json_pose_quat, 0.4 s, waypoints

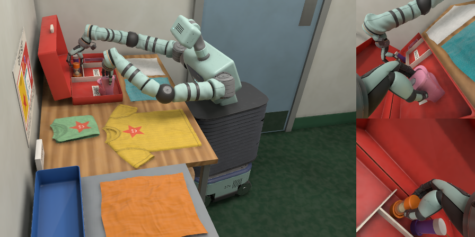R 768 -325 864, 0 0 -100, 98 -17 0, 32, tips 12 14 105, 18 60 105, 3 59 106. L 662 -84 873, 0 -7 -100, -7 99 -7, 33, tips 13 -13 105, 18 -59 106, 4 -58 105. Base. Camera 1082 1424 1671, -41 -73 -55, -89 44 7
{"right": {"position": [0.768, -0.325, 0.864], "rotation": [0.000, 0.766, 0.643, -0.001], "gripper": 0.032, "thumb": [0.012, 0.014, 0.105], "index": [0.018, 0.060, 0.105], "middle": [0.003, 0.059, 0.106]}, "left": {"position": [0.662, -0.084, 0.873], "rotation": [0.001, 0.037, -0.999, 0.035], "gripper": 0.033, "thumb": [0.013, -0.013, 0.105], "index": [0.018, -0.059, 0.106], "middle": [0.004, -0.058, 0.105]}, "base": [0.000, 0.000, 0.000]}

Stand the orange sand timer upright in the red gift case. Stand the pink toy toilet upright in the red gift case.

{"right": {"position": [0.768, -0.324, 0.864], "gripper": 0.051, "thumb": [0.012, 0.004, 0.105], "index": [0.018, 0.072, 0.105], "middle": [0.003, 0.072, 0.106]}, "left": {"position": [0.662, -0.085, 0.872], "gripper": 0.053, "thumb": [0.013, -0.003, 0.105], "index": [0.018, -0.073, 0.106], "middle": [0.004, -0.073, 0.105]}}
